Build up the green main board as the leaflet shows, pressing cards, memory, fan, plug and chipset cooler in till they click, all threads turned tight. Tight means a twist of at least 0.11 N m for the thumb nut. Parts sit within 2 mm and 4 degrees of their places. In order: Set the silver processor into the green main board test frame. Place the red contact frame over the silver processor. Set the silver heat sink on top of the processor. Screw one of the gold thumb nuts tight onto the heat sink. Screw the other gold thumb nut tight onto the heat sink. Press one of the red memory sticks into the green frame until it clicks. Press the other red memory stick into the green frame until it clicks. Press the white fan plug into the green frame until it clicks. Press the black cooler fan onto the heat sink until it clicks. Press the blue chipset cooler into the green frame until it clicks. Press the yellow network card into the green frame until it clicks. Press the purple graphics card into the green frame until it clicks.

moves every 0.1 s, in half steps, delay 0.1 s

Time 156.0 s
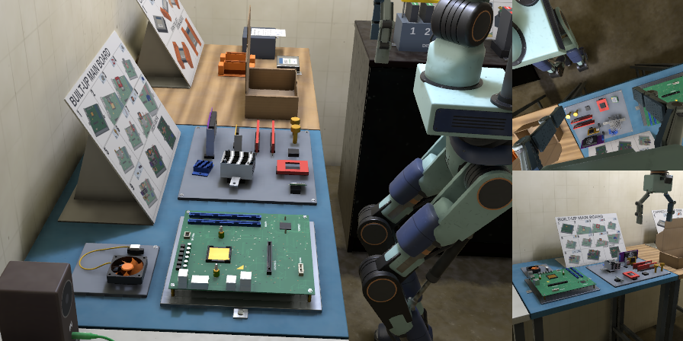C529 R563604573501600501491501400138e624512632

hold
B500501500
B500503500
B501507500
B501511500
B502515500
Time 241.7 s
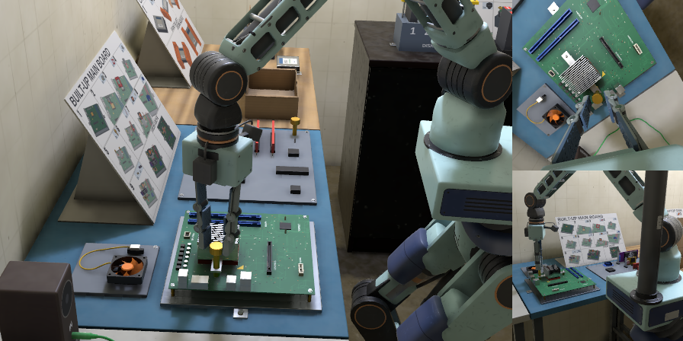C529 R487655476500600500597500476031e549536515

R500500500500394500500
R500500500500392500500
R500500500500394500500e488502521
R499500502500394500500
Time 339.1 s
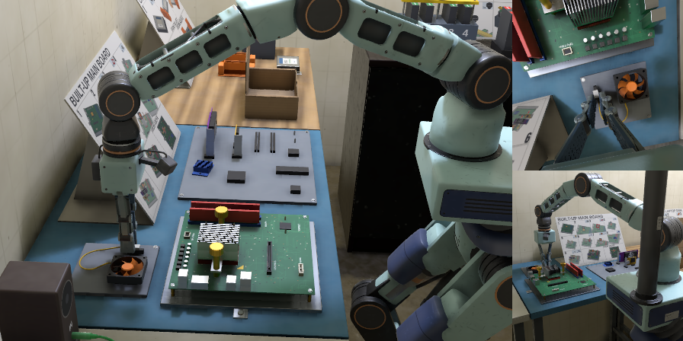C529 R446672498501600500499500400011e525566518

R532480512
R556490524500502500500
R567500528
R562508525500502500500
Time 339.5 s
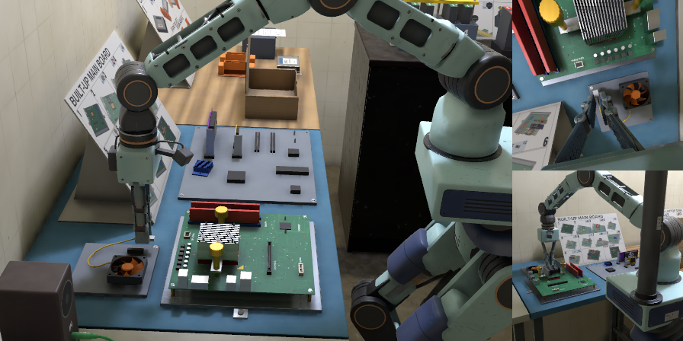C529 R454669501500600500499500400011e529558520

R541518517
R520520510501502498500
R507514504
hold
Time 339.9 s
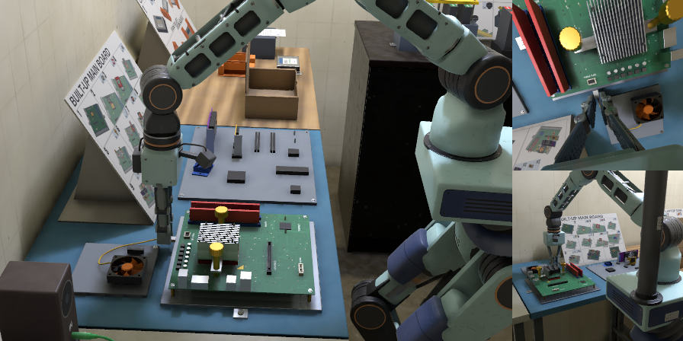C529 R462673505500600500497500400011e533551521

hold
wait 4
R507502500
R513502501
R512500500
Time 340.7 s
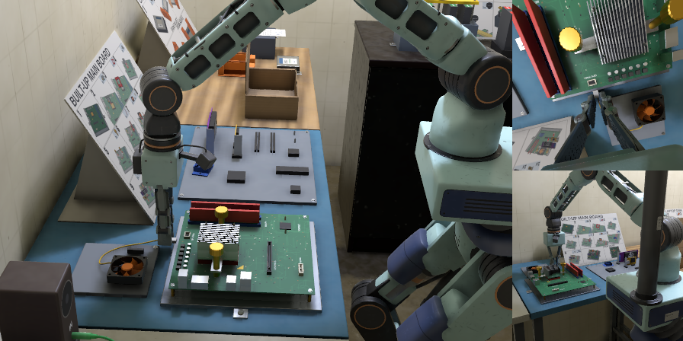C529 R463673505500600500497500400011e533551521

R507496500
R503492499
R502490501
R502490501
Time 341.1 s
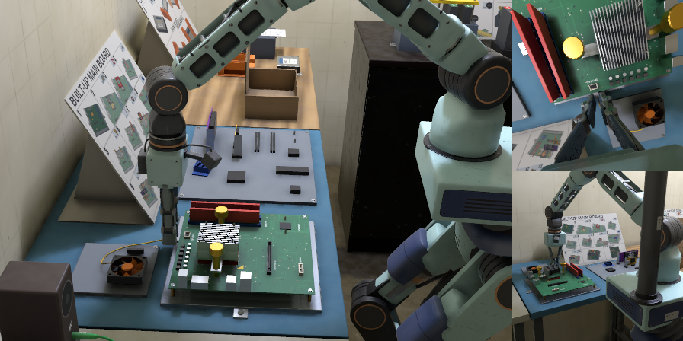C529 R465672505500600500497500400011e534549521

R503490499
R505488499
R507490500499500497500
R510492499
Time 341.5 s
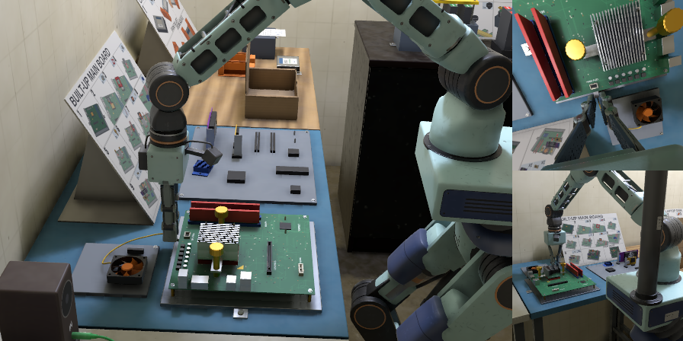C529 R465670505500600500497500400011e535548521

R512494500
R512496500
R510496499
R507498500
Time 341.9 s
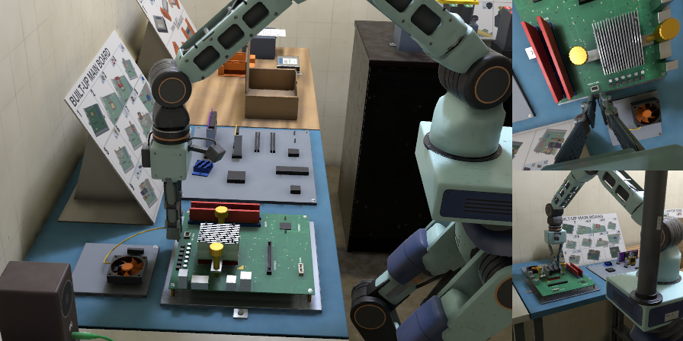C529 R467669505501600500497500400011e536546522

hold
hold
R496494500
R488486500
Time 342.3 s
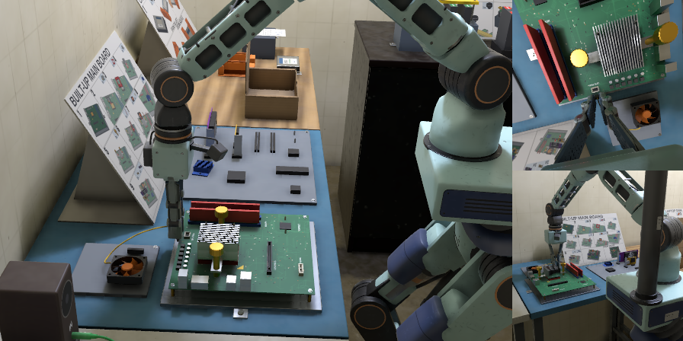C529 R467668505501600500497500400011e536546522

R490478501
R496478502
R500484500
hold
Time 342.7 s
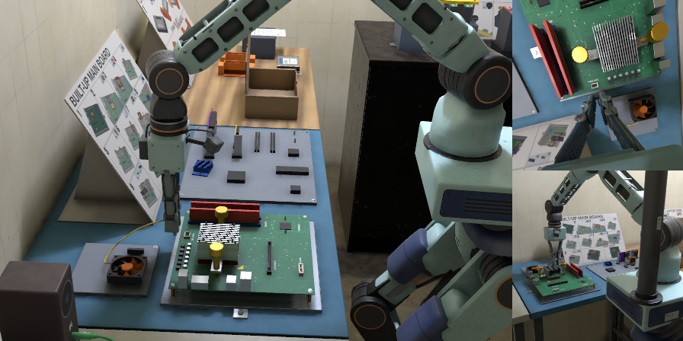C529 R466664505501600500497500400011e537545522

hold
hold
hold
R512500500500500496500
R524498498499500490500
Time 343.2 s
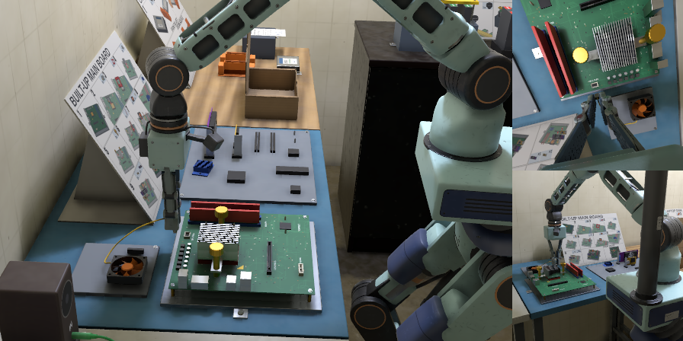C529 R466664505502600500497500400011e537545522

R526500499499500490500
R521502501500500493500
hold
R503502499501500498500
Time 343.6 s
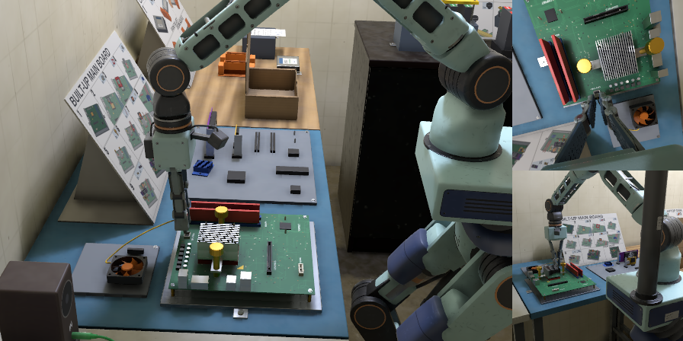C529 R471664504508600499497500400011e537545522

hold
hold
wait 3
R502502501
R502506501
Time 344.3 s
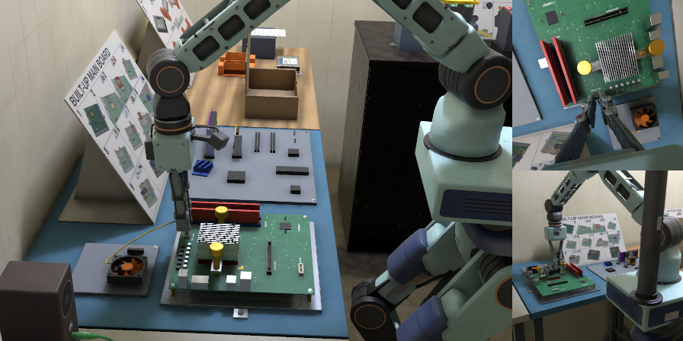C529 R471664504508600500497500400011e537545522

R500508500
R500508500
R500510500
R500500500
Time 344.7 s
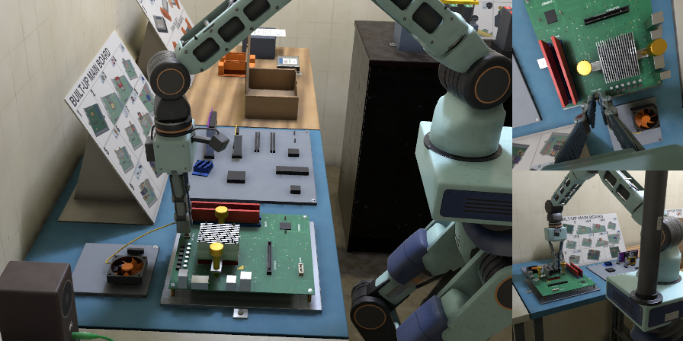C529 R471665504508600500497500400011e537546522

hold
hold
hold
hold
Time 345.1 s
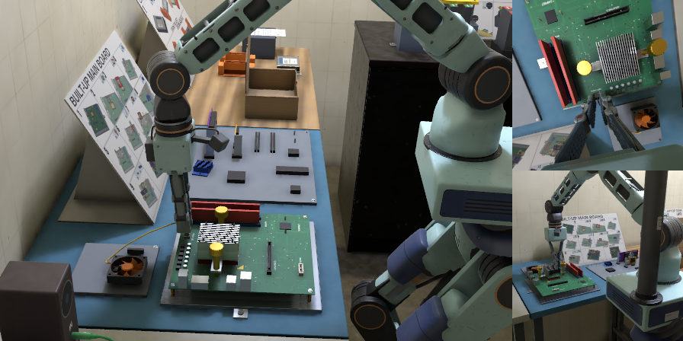C529 R471665504508600500497500400011e537546522

hold
R501500503
R500498504
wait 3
R500502500
R499502497
hold
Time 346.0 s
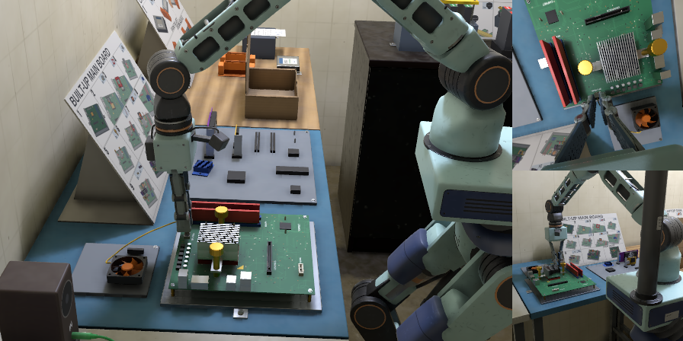C529 R471665505508600500497500400011e537546522

hold
hold
hold
R500504500
R500506500500500500505
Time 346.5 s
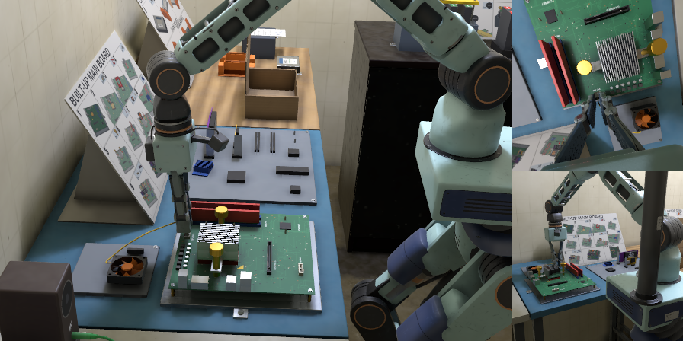C529 R471665504508600500497500400011e537546522

hold
hold
R502502501499500502500
R504502500500500504500
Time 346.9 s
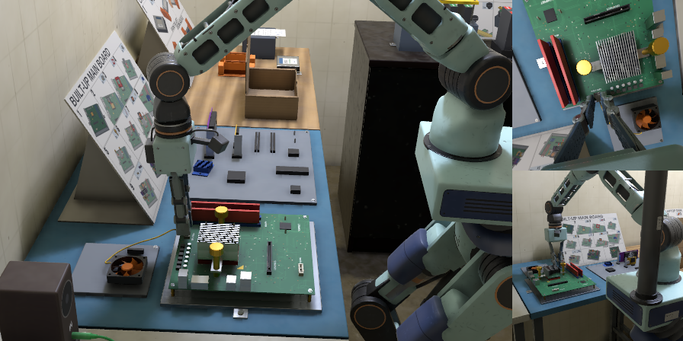C529 R471666505508600500497500400016e537546522

R503502499500500507500
R503502499500500507500
hold
hold
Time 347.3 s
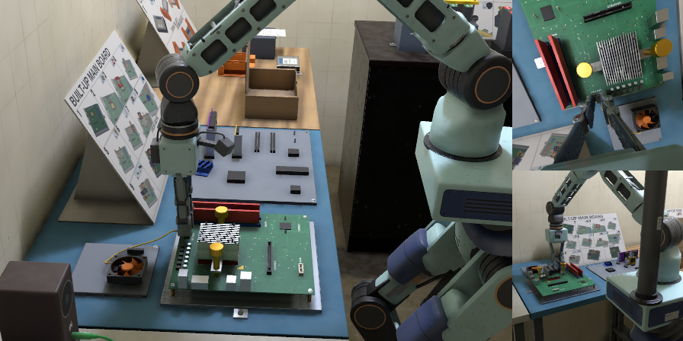C529 R472667505503600500497500400016e538544522

hold
R500500500500500500484
hold
hold
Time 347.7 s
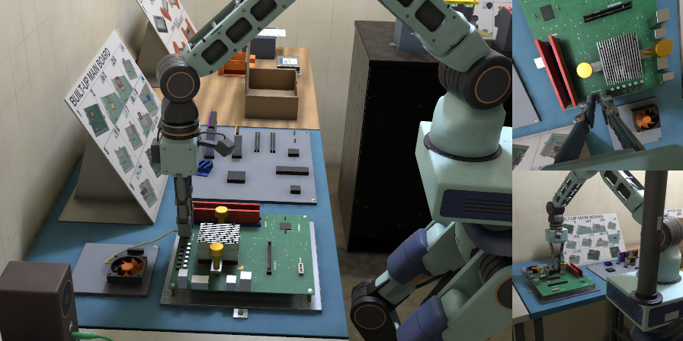C529 R472667505503600500497500400011e538544522

hold
hold
hold
R500504500499500502500
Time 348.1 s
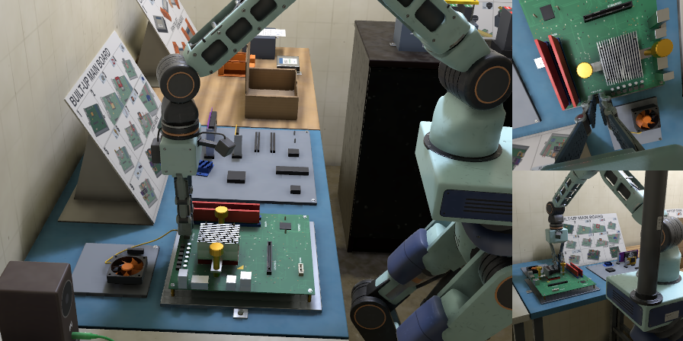C529 R472667505503600500497500400009e538544522

R503508499500500507500
R503512499501500510500
R503516499
R503520499
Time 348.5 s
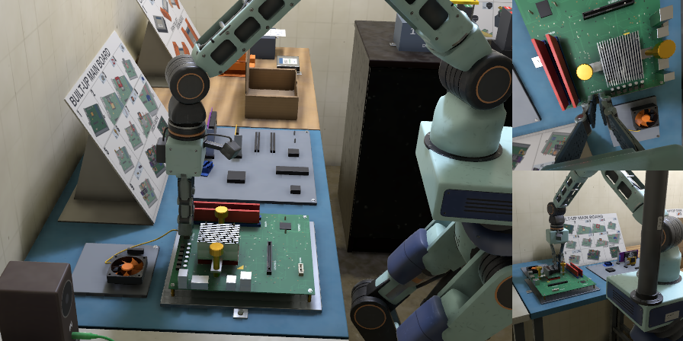C529 R472667505498600500497500400009e540542521

R503524499
R504526500
R504530500
R504532500
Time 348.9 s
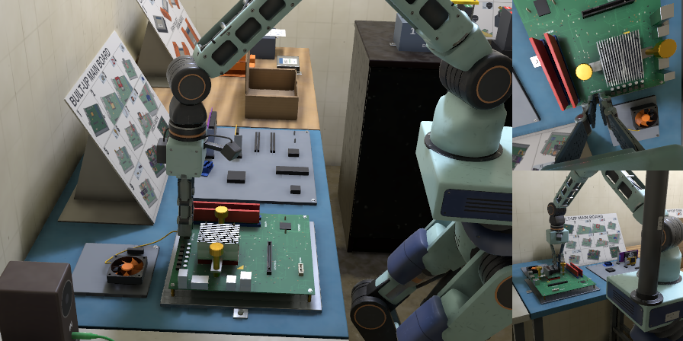C529 R472667505497600500497500400009e540542521

R504532500499500497500
R497504498500500500500
hold
hold
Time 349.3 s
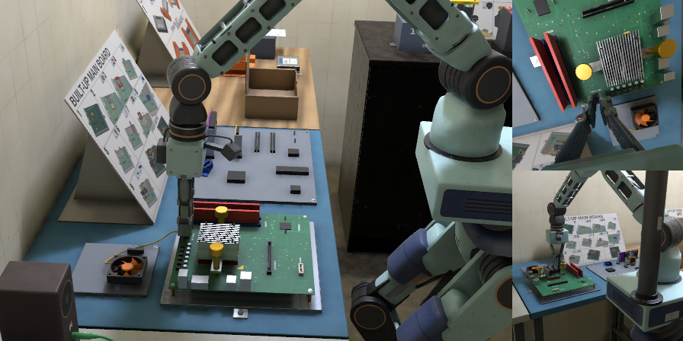C529 R471667504497600500497500400009e541542521

hold
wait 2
R502510501
R503516502
R503522502
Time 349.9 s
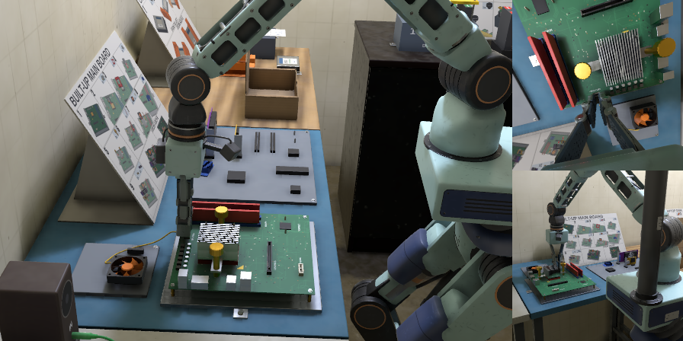C529 R471667504497600500497500400009e540542521

R503528502
R503530502500500493500
R503530502500500488500
R502530501501500487500
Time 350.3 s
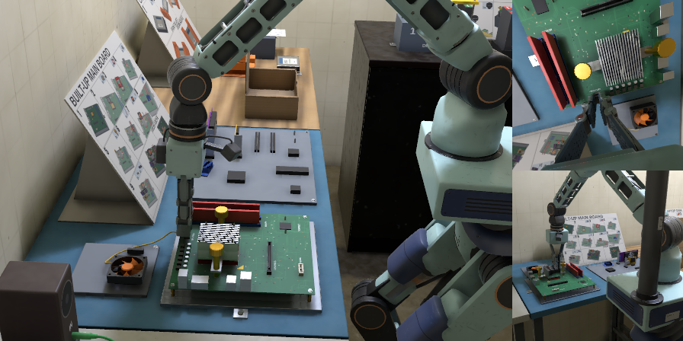C529 R471667504498600500498500400009e539543522

R502530501501500487500
R502530501500500488500
R503530502500500488500
R503530502
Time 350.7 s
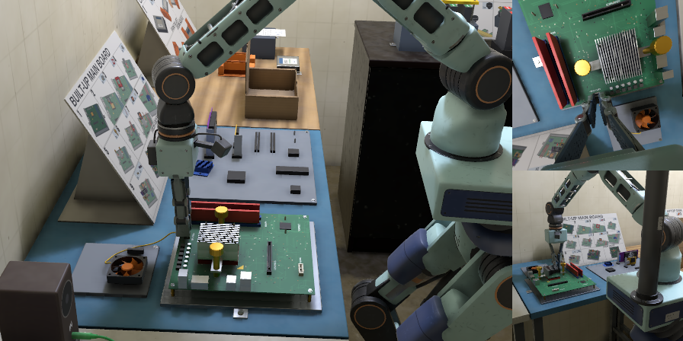C529 R471667504506600499497500400009e536547522

hold
hold
R506530501501500505500
R508530502501500514500
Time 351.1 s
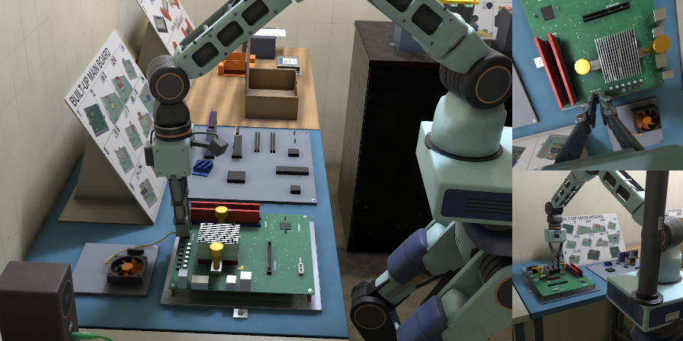C529 R471667504508600499497500400009e535547522

R509530501500500519500
R509530501501500517500
R509530501501500514500
R509530501501500514500
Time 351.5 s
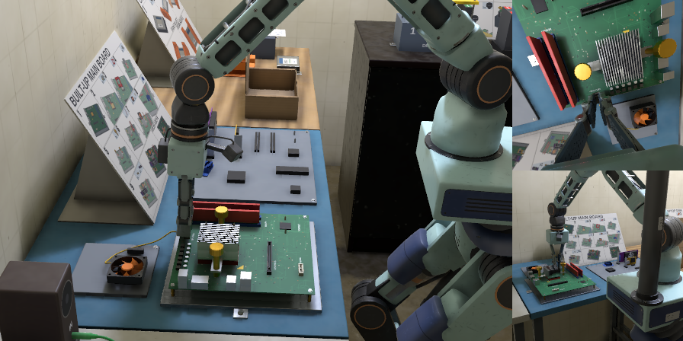C529 R471667504493600500498499400009e542541521

hold
R506530501
hold
hold
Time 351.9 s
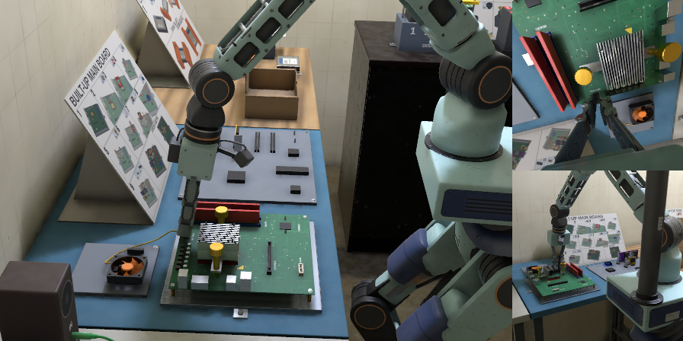C529 R472667504485599500498499400009e545538520

R504532500500500493500
R504534500500500488500
R503536502501500487500
R503538502501500487500
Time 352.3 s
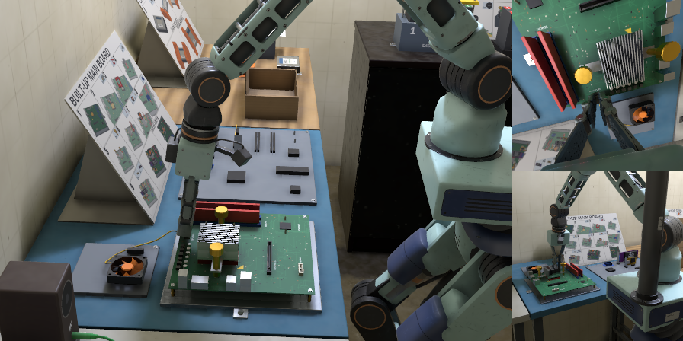C529 R472667504487599500498499400009e544539521

R503540502501500487500
R503540502501500487500
hold
R504542500501500494500
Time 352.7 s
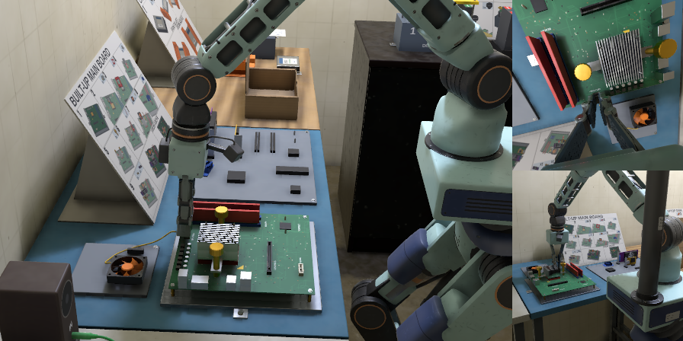C529 R471667504495600500498499400009e540542521

hold
hold
R502516501500500496500
R497494498
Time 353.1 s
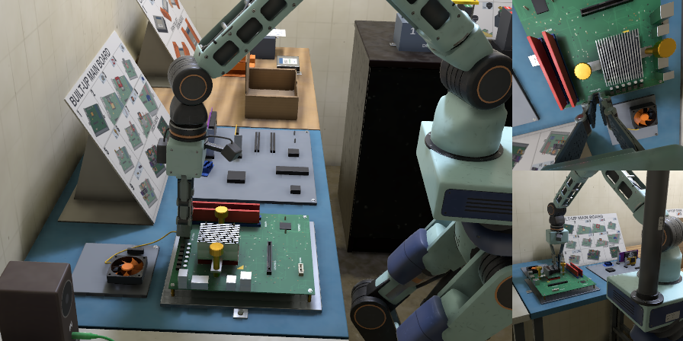C529 R471667504496600500498500400009e540542522

R487484499500500496500
R478480501499500497500
R477490503499500497500
R480494502
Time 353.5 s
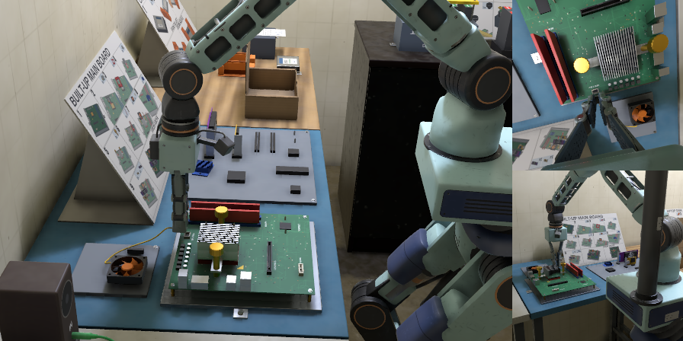C529 R469664504499600500498500400009e539543522

R488496500
hold
hold
hold
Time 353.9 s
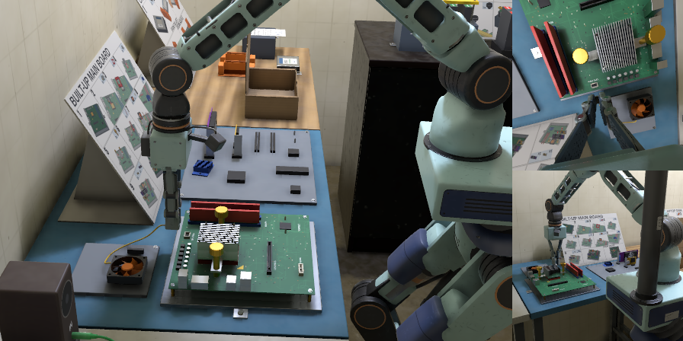C529 R466664504499600500498500400009e538544522

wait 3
R484504493
R464506486
R446512477501500498500
R438516475
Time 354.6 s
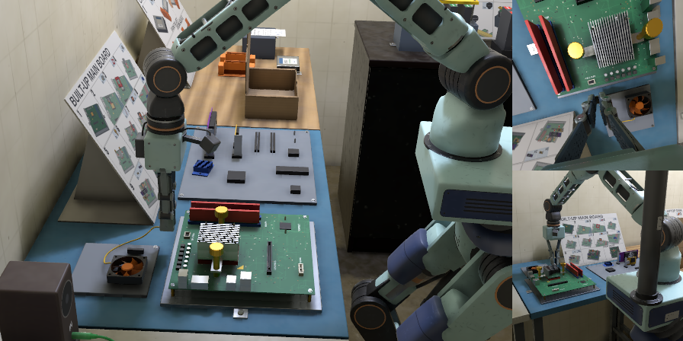C529 R461664502500600500498500400009e533551520

R446520477
R459520483
R476520490
R490520497
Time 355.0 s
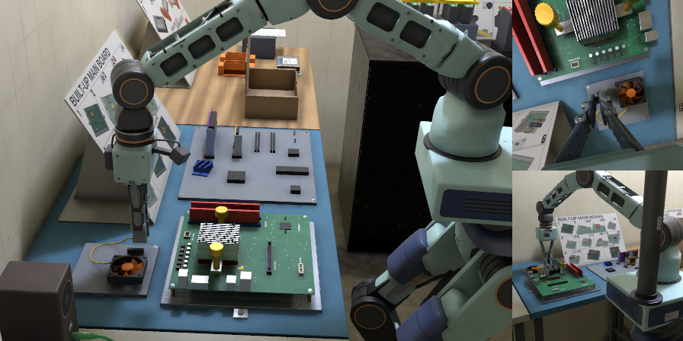C529 R450669498501600500498500400009e527561518

R498514499
R500504500
hold
hold
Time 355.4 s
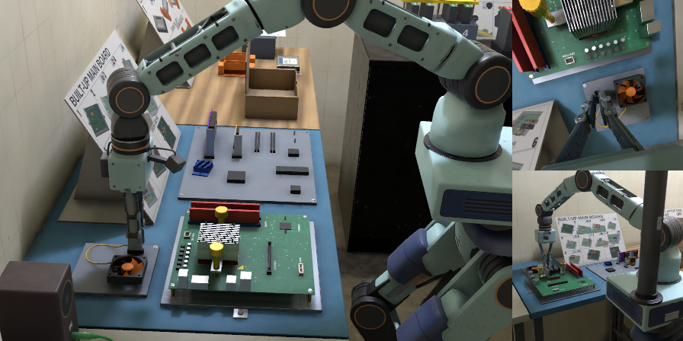C529 R450671498500600500498500400009e527562518

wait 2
R502500501
R501502503
R501504503
R502506501
hold
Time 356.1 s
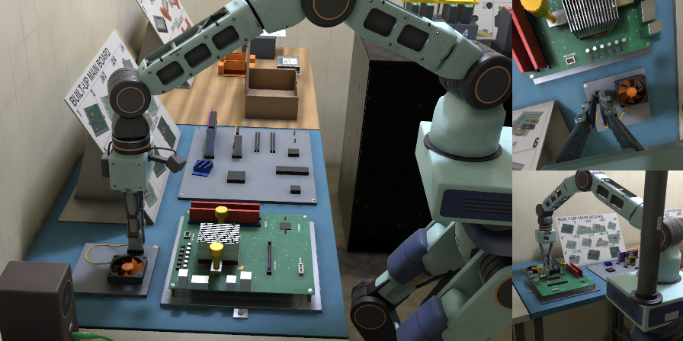C529 R450671498500600500498500400009e527562518

R500504500
R498504499
R498504499
R500500500
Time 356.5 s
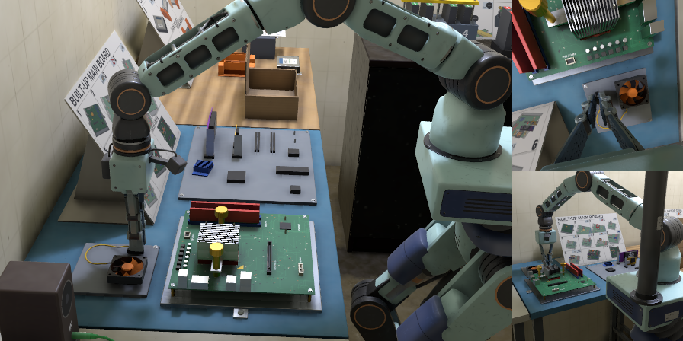C529 R450672498500600500498500400009e527562518

hold
hold
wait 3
R500500500500500500513
hold
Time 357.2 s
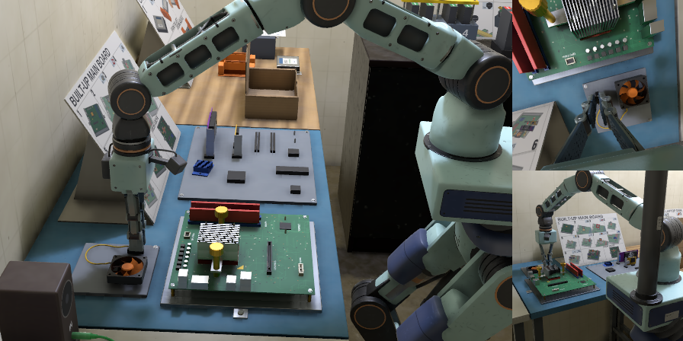C529 R450672498500600500498500400009e527562518

hold
hold
R496500500
R487498499500502500500
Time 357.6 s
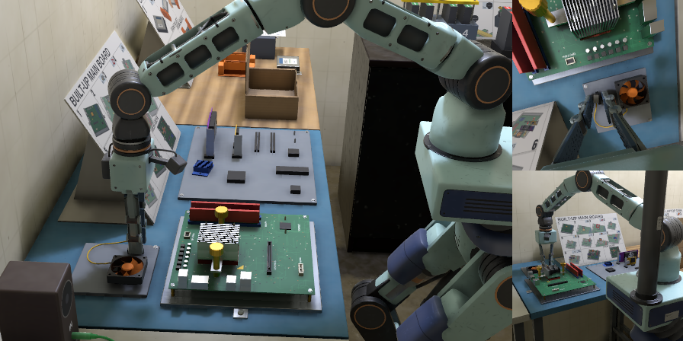C529 R450672498500600500498500400022e527562518

R481496500
R483496501
R487496502
R493498500
